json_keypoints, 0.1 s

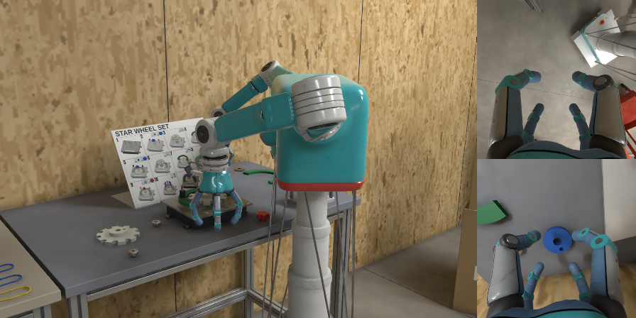R 321 -636 903, -1 0 -100, 93 -37 -1, 66, tips 0 -40 123, 39 0 123, 0 40 123, -40 0 123. L 281 403 1041, -1 1 -100, 10 -100 -1, 66, tips 0 40 123, 39 0 123, 0 -39 123, -40 0 123. Base. Camera 213 1553 1494, 1 -97 -25, -100 -1 0
{"right": {"points": [322.2, -635.2, 1022.7, 281.0, -620.0, 903.0, 361.3, -651.5, 902.5], "thumb": [0.0, -40.0, 123.5], "index": [39.5, 0.0, 123.4], "middle": [0.0, 39.7, 123.3], "ring": [-39.5, 0.0, 123.3]}, "left": {"points": [282.1, 402.7, 1160.9, 285.6, 360.6, 1040.6, 277.1, 446.2, 1041.2], "thumb": [0.0, 40.0, 123.4], "index": [39.4, 0.0, 123.1], "middle": [0.0, -39.5, 123.1], "ring": [-39.9, 0.0, 123.1]}, "base": [0.0, 0.0, 0.000]}

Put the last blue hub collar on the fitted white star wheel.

{"right": {"points": [322.6, -635.1, 1016.5, 281.5, -620.0, 896.8, 361.7, -651.5, 896.3], "thumb": [0.0, -40.0, 123.4], "index": [39.6, 0.0, 123.3], "middle": [0.0, 39.8, 123.3], "ring": [-39.6, 0.0, 123.2]}, "left": {"points": [282.1, 402.7, 1160.9, 285.6, 360.5, 1040.6, 277.1, 446.4, 1041.2], "thumb": [0.0, 39.7, 123.4], "index": [39.2, 0.0, 123.1], "middle": [0.0, -38.9, 123.2], "ring": [-39.9, 0.0, 123.0]}, "base": [0.3, 0.0, 0.000]}
